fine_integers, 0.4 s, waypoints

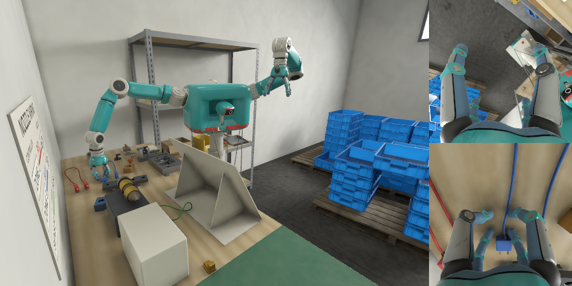R 151 -728 15, -6 -1 -100, 57 82 -4, 39, tips 0 -25 123, 26 0 124, 0 28 124, -26 0 124. L 466 130 433, 0 0 -100, 0 -100 0, 126, tips 0 73 123, 73 0 123, 0 -73 123, -73 0 123. Base. Camera 1299 -544 510, -88 36 -30, 38 92 -1
15051,-72775,1452,-9170,-29426,425,3941,0,-2530,12295,2553,0,12355,0,2751,12399,-2630,0,12367,46589,12992,43333,31393,9,66,12610,0,7271,12312,7279,0,12308,0,-7277,12309,-7280,0,12308,0,0,0

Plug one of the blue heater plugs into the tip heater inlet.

15065,-72703,2132,-9157,-29418,429,4267,0,-2539,12283,2465,0,12373,0,3076,12496,-2481,0,12316,46608,12970,43336,31395,10,51,12610,0,7273,12311,7280,0,12308,0,-7278,12309,-7280,0,12308,-12,0,0
